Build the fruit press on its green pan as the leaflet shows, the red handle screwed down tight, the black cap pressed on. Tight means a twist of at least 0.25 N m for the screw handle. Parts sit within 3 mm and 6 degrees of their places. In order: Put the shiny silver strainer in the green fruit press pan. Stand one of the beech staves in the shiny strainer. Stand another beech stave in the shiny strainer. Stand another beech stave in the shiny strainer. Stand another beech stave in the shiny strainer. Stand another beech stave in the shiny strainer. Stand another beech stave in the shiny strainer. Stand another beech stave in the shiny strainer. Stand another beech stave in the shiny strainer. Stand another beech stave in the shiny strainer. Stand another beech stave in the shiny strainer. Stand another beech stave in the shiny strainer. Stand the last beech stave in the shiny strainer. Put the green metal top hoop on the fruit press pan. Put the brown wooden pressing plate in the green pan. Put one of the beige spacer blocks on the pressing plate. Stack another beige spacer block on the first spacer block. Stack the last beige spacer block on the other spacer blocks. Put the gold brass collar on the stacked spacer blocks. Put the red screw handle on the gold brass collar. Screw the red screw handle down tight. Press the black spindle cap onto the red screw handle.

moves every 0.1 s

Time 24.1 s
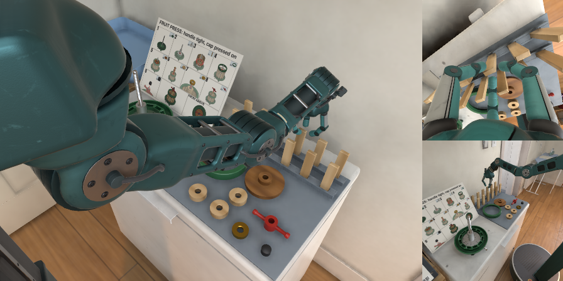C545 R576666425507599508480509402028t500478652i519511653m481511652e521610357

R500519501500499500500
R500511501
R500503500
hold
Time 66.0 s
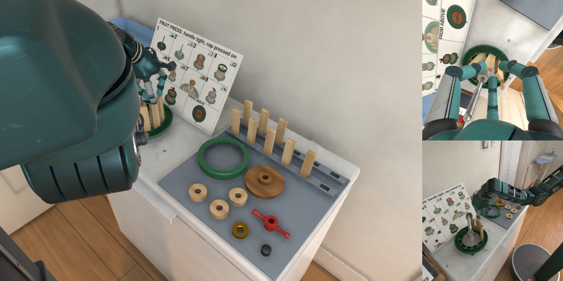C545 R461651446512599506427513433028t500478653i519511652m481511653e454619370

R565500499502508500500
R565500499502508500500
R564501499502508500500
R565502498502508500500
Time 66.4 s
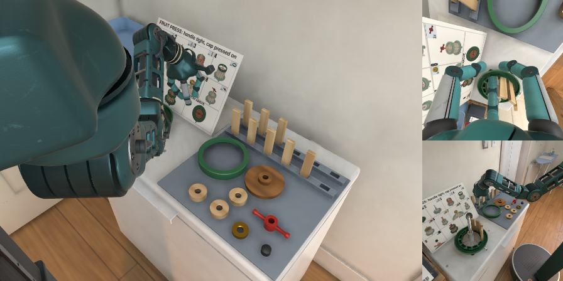C545 R489652446512599508420514442028t500478653i519511653m481511653e467621370

R565502497503508500500
R565502497503508500500
R564502496503508500500
R564502495503508500500
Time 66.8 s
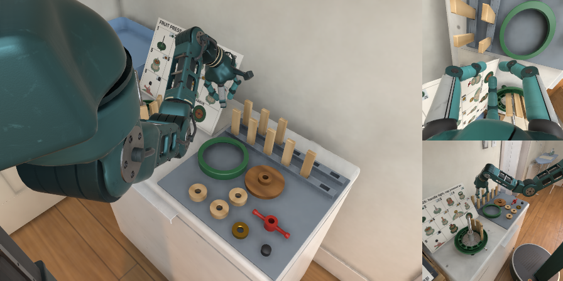C545 R516653445512599510413516453028t500478653i519511653m481511653e480621370

R564503494503508500500
R564503494503507500500
R563505493503507500500
R561507491503507500500
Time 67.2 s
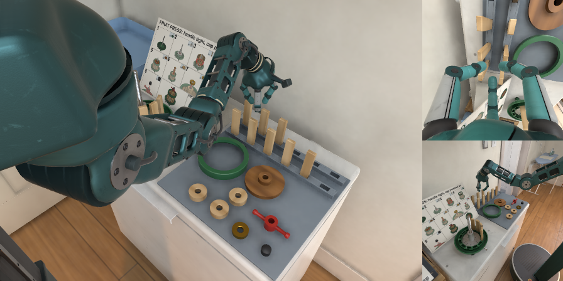C545 R543655443513598512409517463028t500478653i519511653m481511653e494617369

R553510491503506500500
R542513492503505500500
R526515494503504499500
R513514496
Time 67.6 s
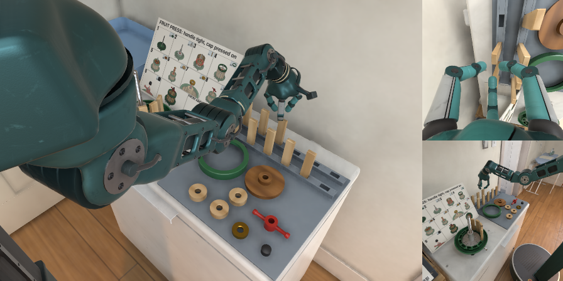C545 R559660440513598515406518470028t500478653i519511653m481511653e503613368

R505510498
R502505499
R501503500
hold
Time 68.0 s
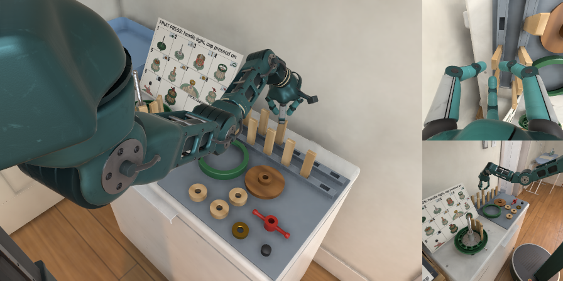C545 R560663440514598515406518470028t500478653i519511653m481511653e504613368

hold
hold
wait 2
R500509499
R500518499
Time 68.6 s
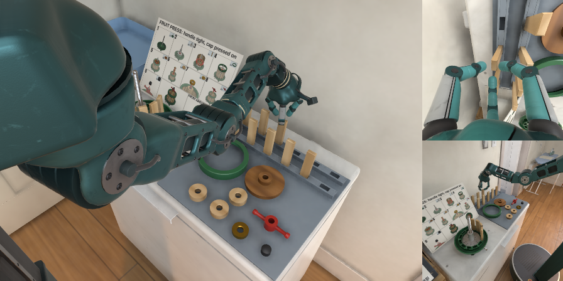C545 R560665439514598515406518470028t500478653i519511653m481511653e504614368

R500522499500501500500
R500518500500501500500
R499511501
hold
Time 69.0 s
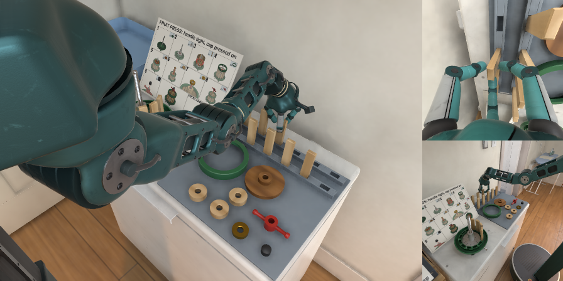C545 R560671440514598515406518471028t500478653i519511653m481511653e504613368

R500500500
Rt500504500i497499500m503498500
Rt500509500i493496500m508495500
Rt500503499i498499499m503498499
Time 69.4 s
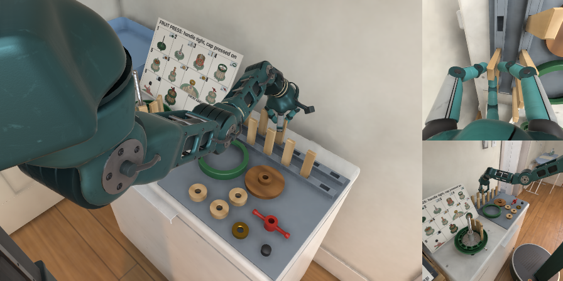C545 R560671440514598515406518471018t500483653i516509653m485509653e504613368

Rt500505498i493496497m507496497
Rt500505500i496498500m504498500
Rt500504501i497499501
Rt500499500i501500500m499500500
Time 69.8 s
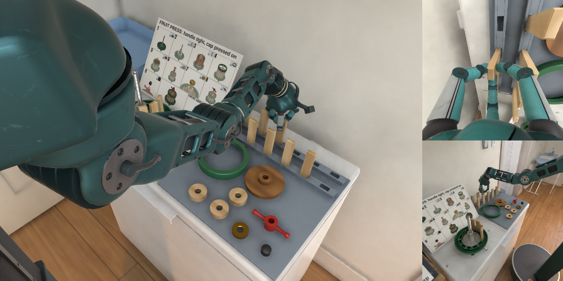C545 R560671440514598515406518471013t500485653i514508653m488507653e504613368

Rt500502497i496497496m504498496
Rt500506495i491495494m508495494
Rt500508496i490495495m509495495
Ri492495496m507496496
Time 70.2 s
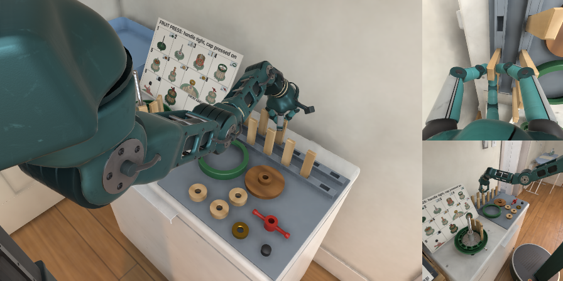C545 R560672440514598515406518471010t500486651i512507651m490506650e504613368

R500497500
R500488500
R500479500
R498473500
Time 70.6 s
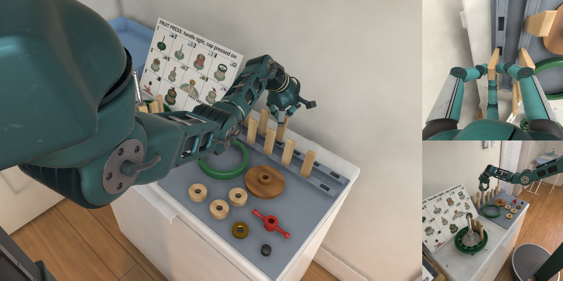C545 R560666440514598515406518471010t500486651i512507651m490506650e503614368

R494470499
R487464497498501500500
R479459496
R471457498498500500500
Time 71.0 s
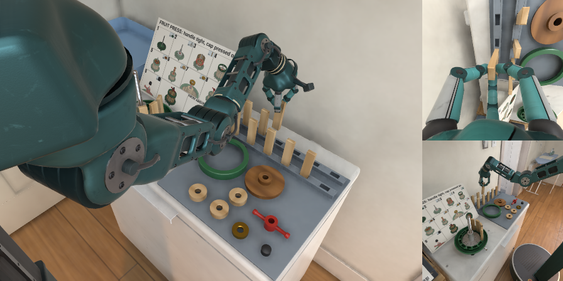C545 R553650438515598514406518472010t500486651i512507651m490506650e501615368

R465460501
R460465506
R456472510499500501500
R449479513
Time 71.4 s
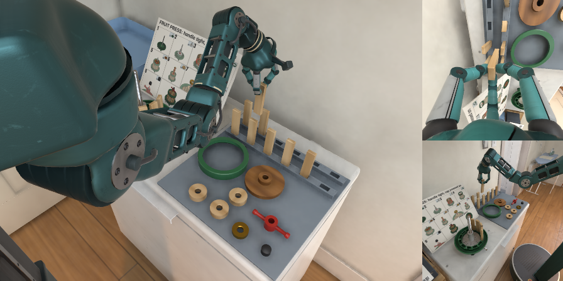C545 R536636441514598513406517471009t500486651i512507651m490506650e494614372

R443484513499499502500
R439488512i492494495m506497497
R439490511500499502500
R438493509500499502500
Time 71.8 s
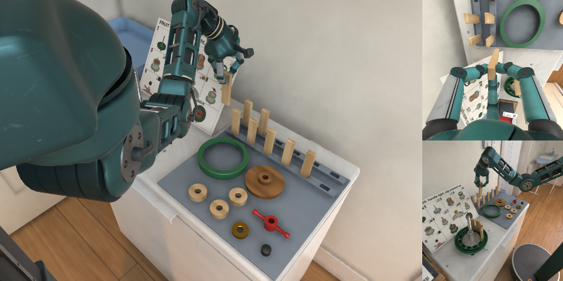C545 R510631446512598513406515470009t500486651i512507651m490506650e481612376

R439495508500499503500i492494496
R438496507500499503500i492494496
R438497505500499502500i492494496m505497498
R438497504501498502500i492494495
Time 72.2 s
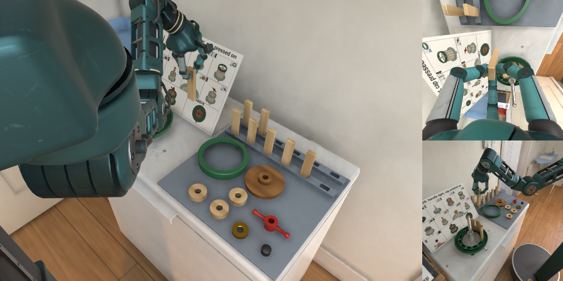C545 R483630448509599514406513468010t500486651i512507651m490506651e467610378

R438498504501498502500i492494495
R438499503501499502500i492494495m506497497
R438501503501499502500i492494495m506497497
R439504504501499503500i492494495m506497497
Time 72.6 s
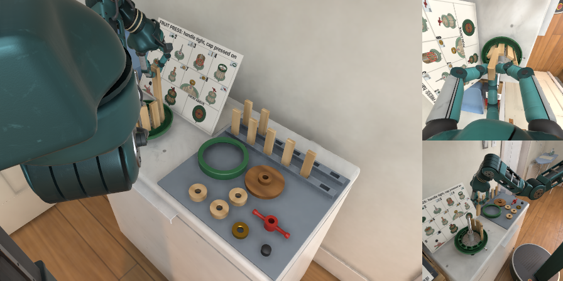C545 R457630449506599516406511467009t500486651i512507651m490506651e453607378

R441506506502499502500i492493495m506497497
R448510508503499502500i492493495m506497497
R457513509503499502500i492493495m506497497
R467517507502499501500i492493495m505497497
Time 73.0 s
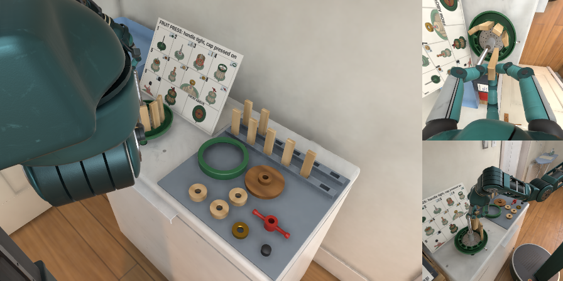C545 R436635452503598519407510466009t500486651i512507651m490506651e442602378

R474521504i492493495
R478528498i492493495
R481533492500501500500i492493495
R487536488499501500500i492493495
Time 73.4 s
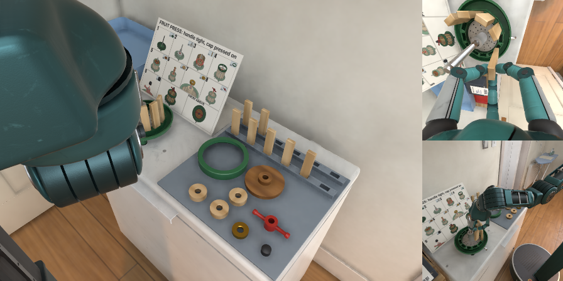C545 R427647451504598519406510466009t500486651i512507651m490506651e437602375

R493534487498501499500i492493495
R500526492i492493495
R504517498499500500500i492493495
R505509500i492493495
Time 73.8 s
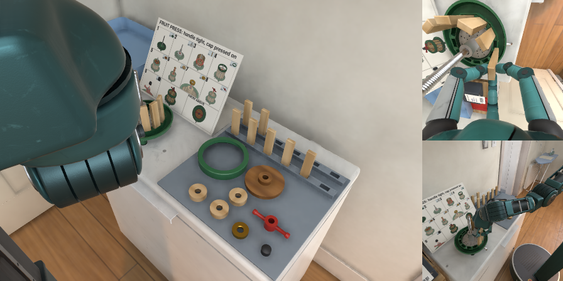C545 R427657448505598517406510467009t500486651i512507651m490506651e437606373

R503505500499500500500i492493495m505498498
Ri492493495
Ri492493495
Ri492493495
Ri492493495
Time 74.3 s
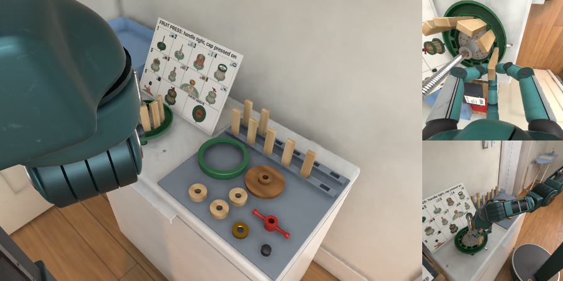C545 R427658448505599516406510467009t500486651i512507651m490506651e437606373

R502500500t501507497i492492495
R506502500t501507497i492492495
R509505501499499500500t501507497i492492495
R507508501t501507497i492492495
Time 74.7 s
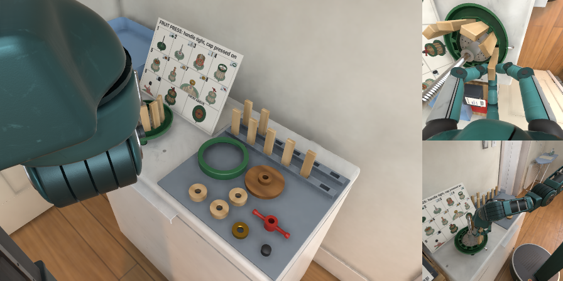C545 R430660448505599515407510466009t500486651i512507651m490506651e438607373

R503510500i492492495
R500511501i492492495
R498512503500499499500i492492495
R497510505i492492495
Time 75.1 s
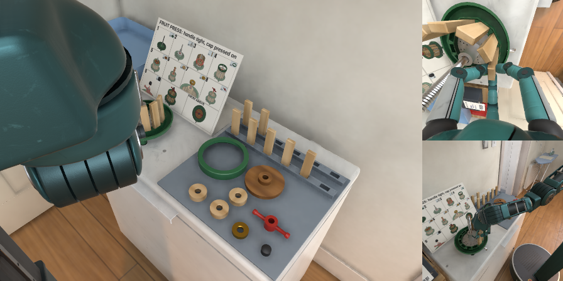C545 R430665449505599515407510465009t500486651i512507651m490506651e438605374

R497508505i492492495
R498506503t501507496i492492494m505498497
R499503502t501507496i492492494m505498497
Ri493493495
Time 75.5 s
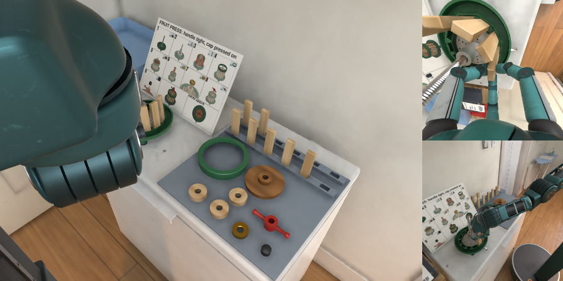C545 R429666450505599515407511465009t500486651i512507650m490506651e437600376

Rt501507497i493492496
Rt501507497i492492495
Rt501507497i492492495m504498498
Rt501505498i494494497m503499499
Rt500502499i498498499m501500499
R499500500t500499500i501500500m499500500
Rt500499500i501501500m499501500
